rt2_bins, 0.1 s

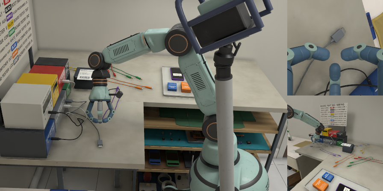R 421 135 921, -22 47 -85, 62 74 25, 20, tips 0 -18 133, 15 9 133, -16 9 133. Base. Camera -29 1102 1683, 24 -83 -51, -95 -31 6

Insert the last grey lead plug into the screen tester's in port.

0 128 127 127 128 128 128 218 128 128 128 128 128 128 128 128 128 128 128 128
